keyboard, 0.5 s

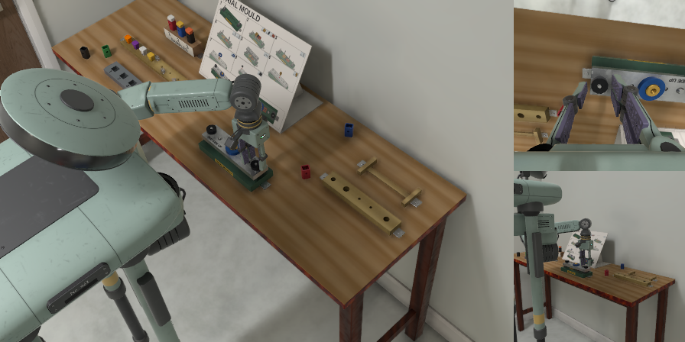R -128 1350 1181, 0 100 0, -73 0 68, 40. Base. Camera 1437, -7 76 64, 100 9 0

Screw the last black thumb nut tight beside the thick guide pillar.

> a52 r69 s5 i10 l4 z29
